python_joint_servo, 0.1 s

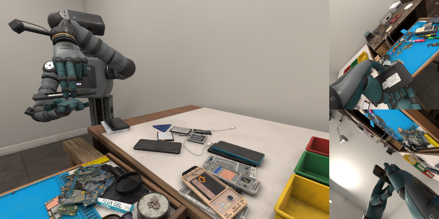R joints 38 1 -53 86 -80 -19 -73, 544 127 232, 41 27 87, 68 55 -49, 27, tips 56 104 74, 27 143 97, 4 149 107, -18 145 98, -40 123 85. L joints 91 22 -59 75 41 -112 66, 569 162 209, -1 1 -100, -83 -56 0, 69, tips 15 -5 125, 23 -89 125, 7 -89 125, -10 -43 56, -22 -42 51. Torso joints 591. Camera 1017 419 269, -97 2 -24, 2 100 1
right.servo_j([0.662, 0.016, -0.923, 1.504, -1.399, -0.340, -1.277])
right.gripper.move(0.027)
right.move_thumb(0.056, 0.104, 0.074)
right.move_index(0.027, 0.143, 0.097)
right.move_middle(0.004, 0.149, 0.107)
right.move_ring(-0.018, 0.145, 0.098)
right.move_little(-0.040, 0.123, 0.085)
left.servo_j([1.597, 0.386, -1.021, 1.308, 0.724, -1.957, 1.150])
left.gripper.move(0.069)
left.move_thumb(0.015, -0.005, 0.125)
left.move_index(0.023, -0.089, 0.125)
left.move_middle(0.007, -0.089, 0.125)
left.move_ring(-0.010, -0.043, 0.056)
left.move_little(-0.022, -0.042, 0.051)
torso.move(0.591)

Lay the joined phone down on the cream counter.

right.servo_j([0.662, 0.016, -0.923, 1.505, -1.396, -0.340, -1.281])
right.gripper.move(0.028)
right.move_middle(0.004, 0.154, 0.102)
right.move_ring(-0.018, 0.144, 0.098)
right.move_little(-0.040, 0.122, 0.085)
left.servo_j([1.645, 0.479, -1.076, 1.384, 0.823, -1.957, 1.172])
left.gripper.move(0.054)
left.move_thumb(0.016, -0.026, 0.123)
left.move_index(0.023, -0.077, 0.125)
left.move_middle(0.006, -0.079, 0.124)
left.move_little(-0.021, -0.041, 0.051)
